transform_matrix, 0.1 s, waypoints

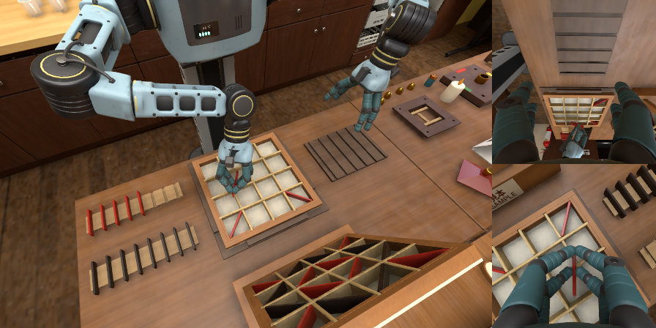R 480 -123 80, 36 -25 -90, -54 -84 1, 0, tips 19 -5 131, 19 8 131, -19 9 132, -19 -9 131. L 448 232 172, 0 -30 -95, 100 0 0, 112, tips 19 66 131, 19 -66 131, -19 -66 131, -19 66 131. Base. Camera 767 -214 622, -51 22 -83, 42 91 -1
right matrix: 0.755 -0.544 0.365 0.480 -0.484 -0.839 -0.248 -0.123 0.441 0.011 -0.897 0.080; gripper: 0.000; thumb: 0.019 -0.005 0.131; index: 0.019 0.008 0.131; middle: -0.019 0.009 0.132; ring: -0.019 -0.009 0.131
left matrix: 0.004 1.000 -0.001 0.448 0.955 -0.004 -0.297 0.232 -0.297 0.000 -0.955 0.172; gripper: 0.112; thumb: 0.019 0.066 0.131; index: 0.019 -0.066 0.131; middle: -0.019 -0.066 0.131; ring: -0.019 0.066 0.131
base: 0.000 0.000 0.000

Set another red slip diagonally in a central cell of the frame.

right matrix: 0.670 -0.659 0.341 0.496 -0.585 -0.752 -0.303 -0.065 0.457 0.003 -0.890 0.080; thumb: 0.019 -0.003 0.130; index: 0.019 0.003 0.129; middle: -0.019 0.003 0.128; ring: -0.019 -0.003 0.129
left matrix: 0.002 1.000 -0.006 0.448 0.956 -0.004 -0.293 0.232 -0.293 -0.005 -0.956 0.172
base: 0.000 0.000 0.001
